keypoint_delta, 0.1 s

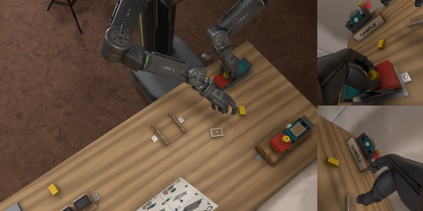R 257 1029 417, 22 93 -29, 88 -32 -34, 62, tips 12 2 105, 20 76 105, 5 76 105, -9 34 55, -18 32 50. L 293 1066 592, 0 100 0, -78 0 63, 20, tips 13 -22 105, 20 -54 106, 5 -55 106, -8 -34 56, -17 -33 50. Base. Camera 1955, 0 92 39, 100 0 0

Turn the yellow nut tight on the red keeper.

R500500500496501501504499498i500500500m500500500r500500500l500500500 L500500499515500494484500507t501490497i499504498m500504498r500500499l500500499 B500500500
